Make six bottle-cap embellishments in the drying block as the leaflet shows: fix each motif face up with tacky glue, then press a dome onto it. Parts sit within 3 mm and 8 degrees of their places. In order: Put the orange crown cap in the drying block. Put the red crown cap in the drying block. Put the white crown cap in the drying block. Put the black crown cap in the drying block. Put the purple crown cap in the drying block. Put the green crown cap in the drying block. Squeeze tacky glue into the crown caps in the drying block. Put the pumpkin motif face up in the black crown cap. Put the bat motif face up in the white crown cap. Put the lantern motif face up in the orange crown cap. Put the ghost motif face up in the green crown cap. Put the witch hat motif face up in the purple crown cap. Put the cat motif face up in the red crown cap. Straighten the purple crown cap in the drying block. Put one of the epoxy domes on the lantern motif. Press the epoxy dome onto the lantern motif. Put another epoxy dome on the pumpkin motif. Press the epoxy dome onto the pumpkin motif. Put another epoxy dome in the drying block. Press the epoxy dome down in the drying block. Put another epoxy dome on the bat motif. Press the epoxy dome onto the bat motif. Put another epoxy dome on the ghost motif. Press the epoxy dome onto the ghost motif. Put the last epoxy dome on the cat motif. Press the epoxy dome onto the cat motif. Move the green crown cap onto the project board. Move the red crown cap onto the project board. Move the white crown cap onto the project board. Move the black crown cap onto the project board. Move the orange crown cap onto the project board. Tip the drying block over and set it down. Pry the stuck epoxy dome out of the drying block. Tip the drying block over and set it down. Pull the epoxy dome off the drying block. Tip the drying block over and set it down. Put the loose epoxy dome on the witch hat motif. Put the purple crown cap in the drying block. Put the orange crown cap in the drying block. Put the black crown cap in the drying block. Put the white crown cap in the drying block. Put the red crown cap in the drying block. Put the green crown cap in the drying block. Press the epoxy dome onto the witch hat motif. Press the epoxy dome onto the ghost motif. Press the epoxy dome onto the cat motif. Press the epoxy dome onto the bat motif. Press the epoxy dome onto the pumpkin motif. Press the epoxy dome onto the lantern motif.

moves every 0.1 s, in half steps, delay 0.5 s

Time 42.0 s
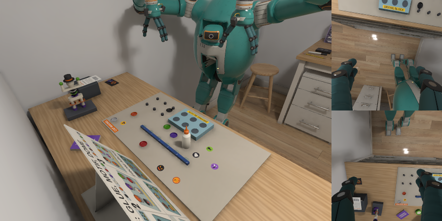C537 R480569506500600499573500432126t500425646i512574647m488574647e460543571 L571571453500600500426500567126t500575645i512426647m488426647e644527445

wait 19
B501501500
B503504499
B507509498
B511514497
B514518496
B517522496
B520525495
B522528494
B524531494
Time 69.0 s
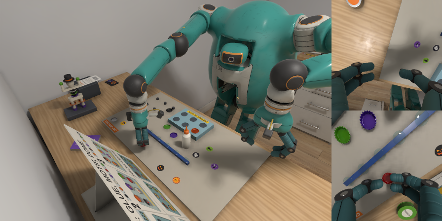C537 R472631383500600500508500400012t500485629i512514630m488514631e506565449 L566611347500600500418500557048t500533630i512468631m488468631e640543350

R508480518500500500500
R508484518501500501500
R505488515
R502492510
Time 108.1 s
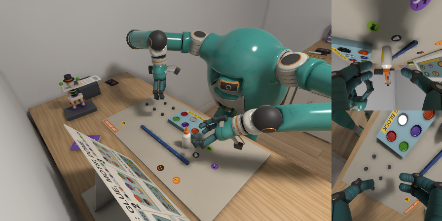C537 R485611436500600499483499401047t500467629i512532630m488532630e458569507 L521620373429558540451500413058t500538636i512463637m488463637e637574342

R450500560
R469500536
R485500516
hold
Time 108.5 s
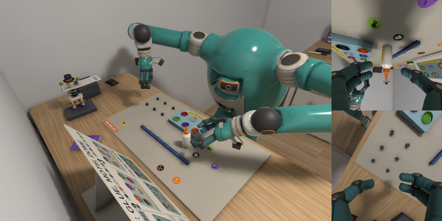C537 R469610455500600499483499401047t500467629i512532630m488532630e462568531 L521620373428557540452500412058t500538636i512463637m488463637e637574342

R500500500
hold
L497502503
L485512510
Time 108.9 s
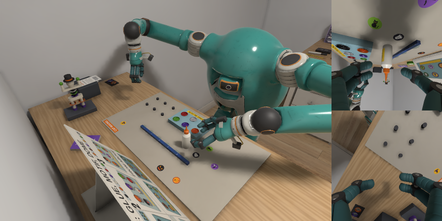C537 R460610467500600499483499401047t500467629i512532630m488532630e466566541 L521620373428557540452500412058t500538636i512463637m488463637e637574342

L471524517
L465528520
L465526520
L472522515
L478518512
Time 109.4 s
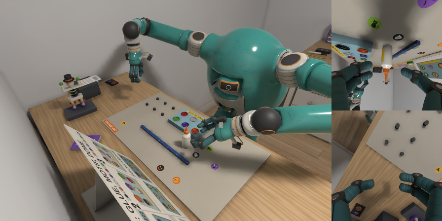C537 R459610467500600500483500401047t500467629i512532630m488532630e466566540 L521620373428557540452500412058t500538636i512463637m488463637e635575341

L485512508
L490508505
hold
hold
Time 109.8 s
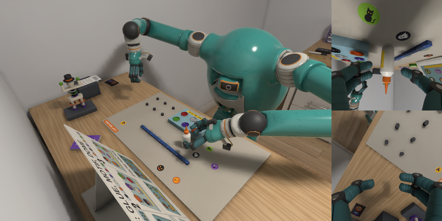C537 R459610467500600500483500401047t500467629i512532630m488532630e466566540 L513626377428557540452500412058t500538636i512463637m488463637e627579339

hold
Lt500493495i500509494m500509494
Lt500487494i500512494m500512494
Li500511495m500511495
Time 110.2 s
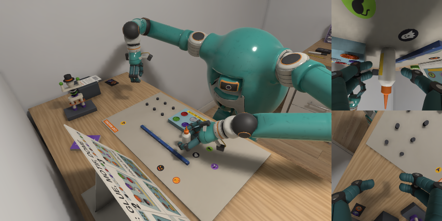C537 R459610467500600500483500401047t500467629i512532630m488532630e466566540 L510629379428557540452500412058t500538636i512463637m488463637e624580339

Lt500494497i500508498m500508498
Li500513499m500513499
Lt500499499
Lt500494500i500505500m500505500
Lt500496499i500500499m500499499
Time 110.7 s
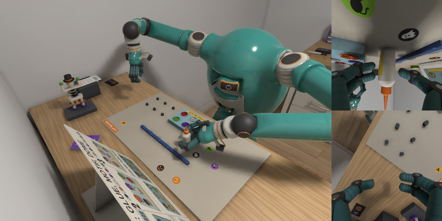C537 R459610467500600500483500401047t500467629i512532630m488532630e466566540 L510629379428557539452500412037t500527631i512473631m488473631e624580339

Lt500494498i500502498m500500499
Lt500493497i500505497m500504498
Lt500493497i500507497m500506498
Lt500492497i500508497m500506497
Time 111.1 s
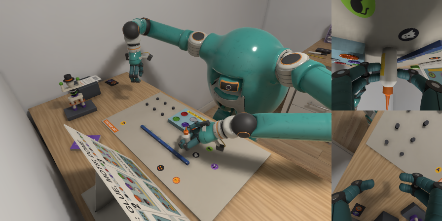C537 R459610467500600500483500401047t500467629i512532630m488532630e466566540 L510629379428557539452500412027t500527630i512482631m488483631e624580339

hold
hold
L500478500m500505498
L501456501501498499500
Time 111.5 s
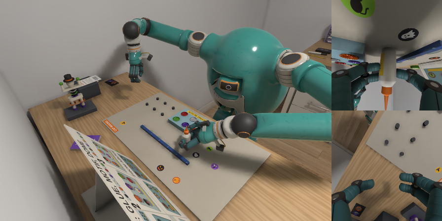C537 R459610467500600500483500401047t500467629i512532630m488532630e466566540 L510629379428557539452500412026t500524629i512480631m488482631e624580339

L503448506513494495500
L508452515529488486500
L514472526554478474500
L518492536575468464500
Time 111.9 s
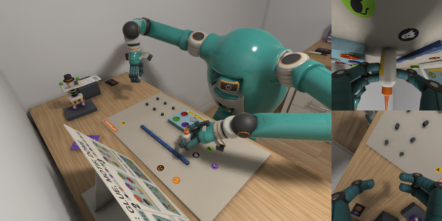C537 R459610467500600500483500401047t500467629i512532630m488532630e466566540 L510627379428557539452500412025t500524630i512481631m488482630e624580339

L521500542588464453500
L524502544592466449500
L523502546590468445500
L523502546591470440500
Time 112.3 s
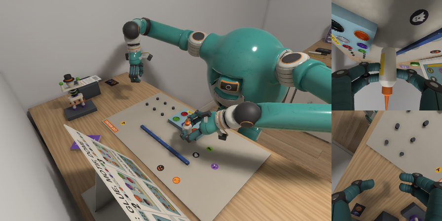C537 R459610467500600500483500401047t500467629i512532630m488532630e466566540 L512618382430555545462526411025t500524630i512481631m488482630e626576340

L524502547589474438500
L524502544586478435500e494512500
L524502544585482432500
L523502546585486429500
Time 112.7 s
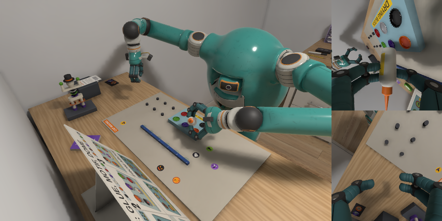C537 R459610467500600500483500401047t500467629i512532630m488532630e466566540 L517618392435544562505584445025t500524630i512481631m488483630e627579340

L523508546580492429500
L521510542571494433500
L517512532553498449500
L511512521533500468500
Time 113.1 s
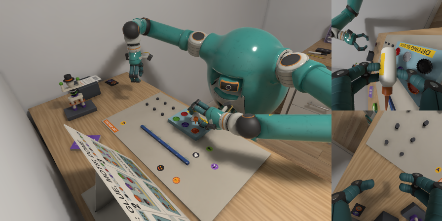C537 R459610467500600500483500401047t500467629i512532630m488532630e466566540 L523618403441529575554583511025t500524630i512481631m488483630e627582339

L506508508515500484500
L501502501504500496500
L500500500
hold
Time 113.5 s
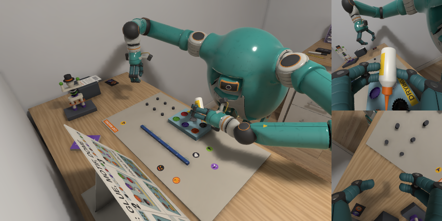C537 R459610467500600500483500401047t500467629i512532630m488532630e466566540 L527619412447513584582533546025t500524630i512481631m488483630e625588339

L499502501
L496512504
L492522506
L494524503
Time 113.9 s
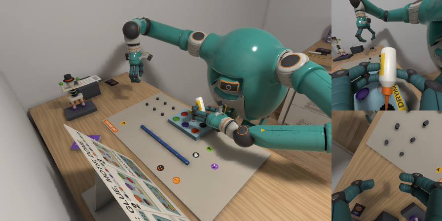C537 R459610467500600500483500401047t500467629i512532630m488532630e466566540 L528620413448511585584524548025t500524630i512481631m488483630e624589339

L497520500
L500512500
hold
hold
L500498500
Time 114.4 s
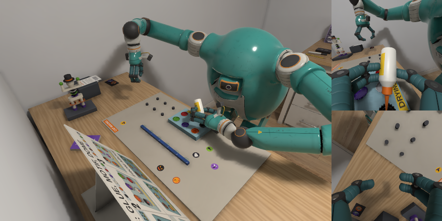C537 R459610467500600500483500401047t500467629i512532630m488532630e466566540 L527624414448511585584524548025t500524630i512481631m488483630e623592339

L500490500
L497482503
L482484519t500492496m500504499
L466490536
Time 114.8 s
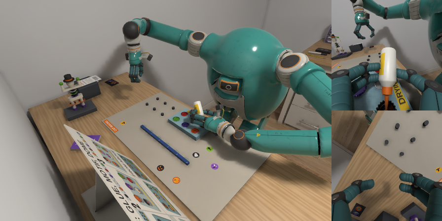C537 R459610467500600500483500401047t500467629i512532630m488532630e466566540 L527626414448511585584524548025t500524630i512481631m488483630e622593339

L459500544
L462506541
L478514526
L495518509
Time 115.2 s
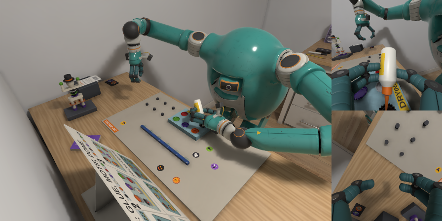C537 R460610467500600500483500401047t500467629i512532630m488532630e466566540 L525623416448511585584524548025t500524630i512481631m488483630e621592339

hold
L500504500
hold
L500498500
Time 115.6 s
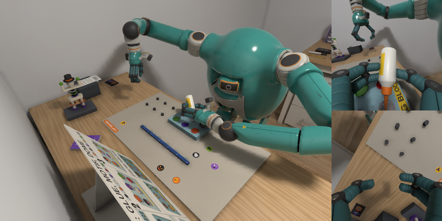C537 R459610467500600500483500401047t500467629i512532630m488532630e466566540 L517624424448511585584524548025t500523629i512481631m488482631e611596340

L501490499
L497482503
L482484519
L467490538
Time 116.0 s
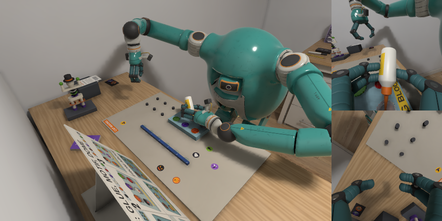C537 R459610467500600500483500401047t500467629i512532630m488532630e466566540 L517626424448511585584524548025t500523629i512481631m488482631e610597340

L460500545
L462508541
L477514525
L493516510
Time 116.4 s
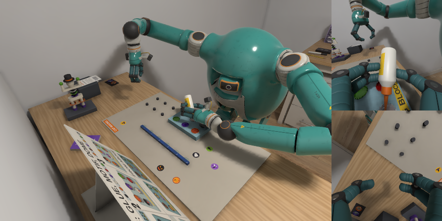C537 R460610467500600500483500401047t500467629i512532630m488532630e466566540 L516623426448511585584524548025t500523629i512481631m488482631e608596340

L500512500
L501504499
hold
L500498500
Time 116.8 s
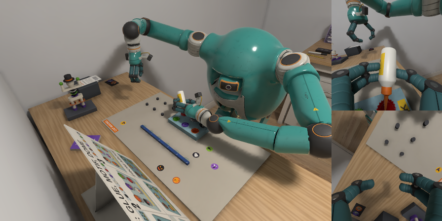C537 R459610467500600500483500401047t500467629i512532630m488532630e466566540 L508624434448511585584524548025t500523629i512481631m488482631e598599342

L500490500
L497482497
L482484484
L465492470
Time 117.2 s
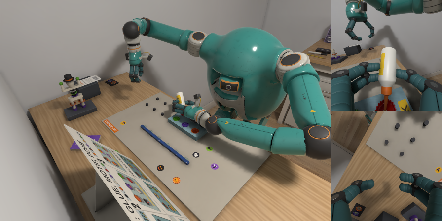C537 R459610467500600500483500401047t500467629i512532630m488532630e466566540 L509626434448511585584524548025t500523629i512481631m488482631e598600342

L458500463
L459508465
L475512477
L493516493
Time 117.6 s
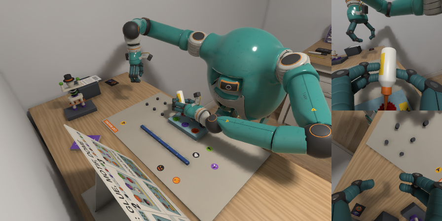C537 R459610467500600500483500401047t500467629i512532630m488532630e466566540 L507623433448511585584524549025t500523629i512481631m488482631e597598342

L500512500
hold
hold
L500498500
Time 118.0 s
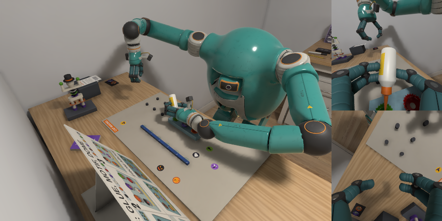C537 R459610467500600500483500401047t500467629i512532630m488532630e466566540 L499624426448511585584524548025t500523629i512481631m488482631e594597343

L500490500
L503482497
L516484480
L533492462
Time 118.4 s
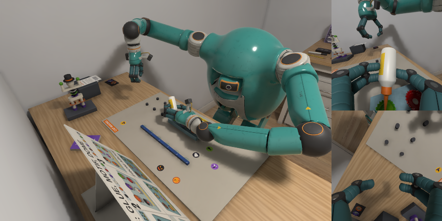C537 R459610467500600500483500401047t500467629i512532630m488532630e466566540 L499626426448511585584524548025t500523629i512481631m488482631e594598343

L541500456
L540506458
L523512475
L507516493
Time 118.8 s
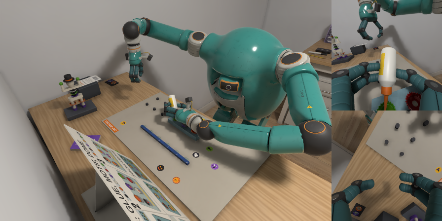C537 R459610467500600500483500401047t500467629i512532630m488532630e466566540 L501623424448511585584524548025t500523629i512481631m488482631e596596342

L500512500
hold
hold
hold
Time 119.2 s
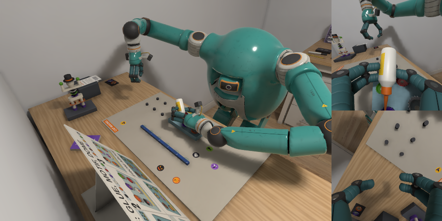C537 R460610467500600500483500401047t500467629i512532630m488532630e466566540 L508624416448511585584524549025t500523629i512481631m488482631e605594340

L500492500
L503482497
L516482480
L531490464
L540500455
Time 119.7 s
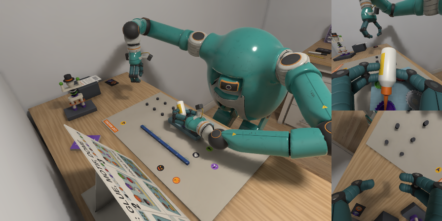C537 R459610467500600500483500401047t500467629i512532630m488532630e466566540 L508625416448511585584524548025t500523629i512480631m488482631e605595340

L540506458
L523514475
L507518493
hold
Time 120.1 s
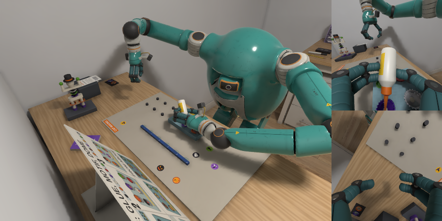C537 R459610467500600500483500401047t500467629i512532630m488532630e466566540 L512623412448511585584524549025t500523629i512480631m488482631e610592339

L500504500
hold
L500498500
L500490500
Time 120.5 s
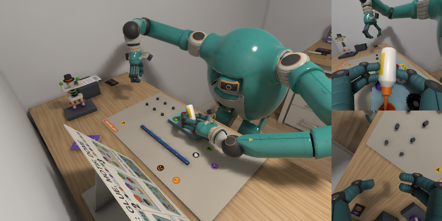C537 R460610467500600500483500401047t500467629i512532630m488532630e466566540 L517625406448511585584524549025t500523629i512480631m488482631e616591339

L500480500
L500476500
L500476500
L500484500
hold
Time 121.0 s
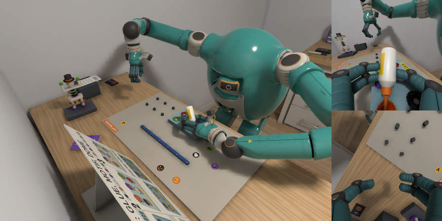C537 R459610467500600500483500401047t500467629i512532630m488532630e466566540 L517625406448511585584524548025t500523629i512480631m488482631e615591339

hold
L490480496490500510500
L478460488474500525500
L464452480453504544500
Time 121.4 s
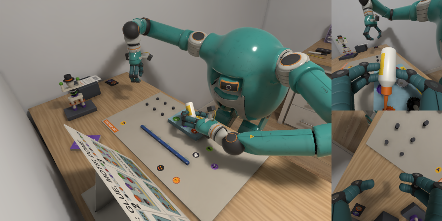C537 R459610467500600500483500401047t500467629i512532630m488532630e466566540 L517620406448511585584524548025t500523629i512480631m488482631e616588339

L452456472435506560500
L451472468424510569500
L458488466417514571500
L469496466416518569500
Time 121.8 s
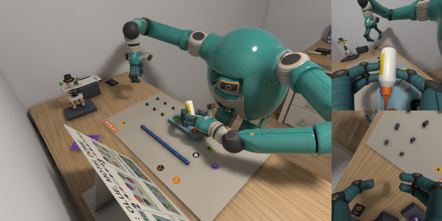C537 R459610467500600500483500401047t500467629i512532630m488532630e466566540 L515616404447514584581536546025t500523629i512480631m488482631e616586339

L482498467415522568500
L499506466413526564500
L514514467410528561500
L529528467408532557500
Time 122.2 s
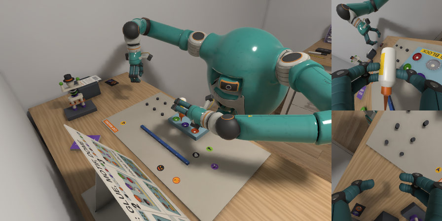C537 R459610467500600500483500401047t500467629i512532630m488532630e466566540 L505610398442531575552585505025t500523629i512481631m488482631e612580339

L541542468410536552500
L550548470412538547500
L551544471416536540500
L542534479436528528500
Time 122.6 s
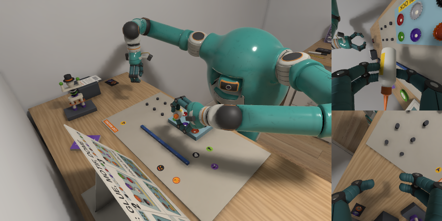C537 R459610467500600500483500401047t500467629i512532630m488532630e466566540 L503611391437545563509585448025t500523629i512481631m488482631e613577339

L528522488461518515500
L513510495482510508500
L503504497
hold
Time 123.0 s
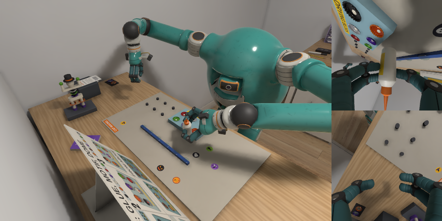C537 R459610467500600500483500401047t500467629i512532630m488532630e466566540 L514622382431558543461521410025t500523629i512480631m488482631e626574340

hold
L500506500501498496500
L501514499501498493500
L501516499
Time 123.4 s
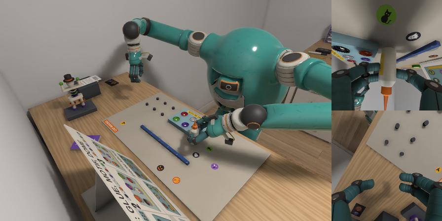C537 R459610467500600500483500401047t500467629i512532630m488532630e466566540 L517625380430560539452500412025t500523629i512480631m488482631e630574340

L500514500
L500512500
L500508500
hold
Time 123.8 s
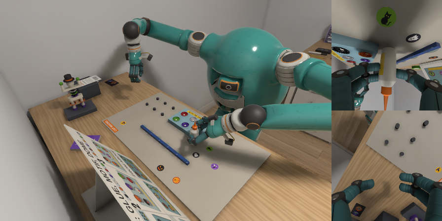C537 R459610467500600500483500401047t500467629i512532630m488532630e466566540 L518626380431562538453502412025t500523629i512480631m488482631e629574340

hold
L500500500
Lt500493498i500508496m500505498
Lt500495498i500506497m500504498
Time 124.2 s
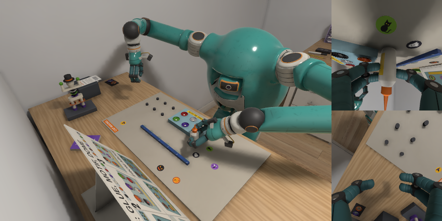C537 R459610467500600500483500401047t500467629i512532630m488532630e466566540 L518629380432562538453502412025t500523629i512480631m488482631e628575340

Lt500498499i500502499m500501499
Lt500501500i500499500m500499500
Lt500502500i500498500m500498500
Lt500503500i500497500m500496500
Lt500504500i500496500m500495500
Lt500510501i500488501m500486501
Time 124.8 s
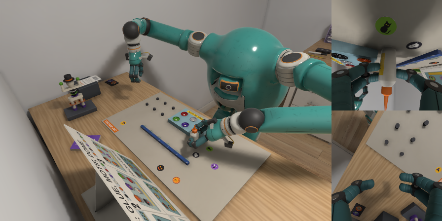C537 R459610467500600500483500401047t500467629i512532630m488532630e466566540 L518629380432562538453502412026t500524629i512480631m488482631e628575340

Lt500512507i500485506m500484506
Lt500508505i500488506
hold
Lt500500501
hold
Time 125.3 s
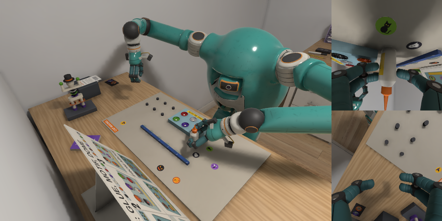C537 R459610467500600500483500401047t500467629i512532630m488532630e466566540 L518629380432562538453502412037t500529630i512475631m488476631e628575340

hold
hold
Lt500501500
Lt500501501
L501500499
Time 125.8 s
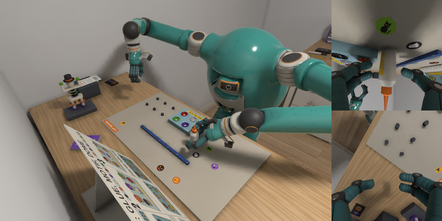C537 R459610467500600500483500401047t500467629i512532630m488532630e466566540 L518629380432562538453502412057t500537635i512463637m488463637e628575340

L507494496
L517484491
L529474483
L539464476
L546458474
L544460476
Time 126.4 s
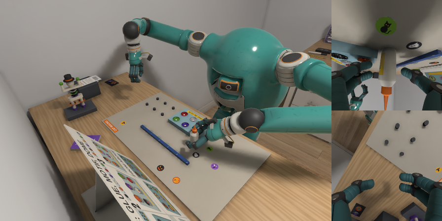C537 R459610467500600500483500401047t500467629i512532630m488532630e466566540 L518629380432562538453502412058t500538636i512463637m488463637e629575340

L528476485
L507492496
hold
hold
